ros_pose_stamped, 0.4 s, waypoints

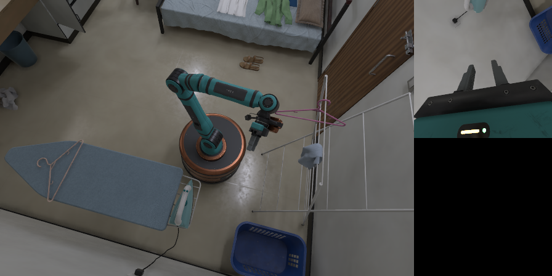R 325 231 1242, 86 -14 -50, -39 45 -80, 37. Camera 750 101 2223, -39 -8 -92, -25 97 2
pose: {position: {x: 0.3250, y: 0.2312, z: 1.2418}, orientation: {x: -0.424, y: 0.754, z: -0.311, w: 0.394}}
gripper: {position: 0.0375}

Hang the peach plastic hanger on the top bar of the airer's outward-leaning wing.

pose: {position: {x: 0.3954, y: 0.0737, z: 1.2266}, orientation: {x: -0.291, y: 0.869, z: -0.292, w: 0.274}}
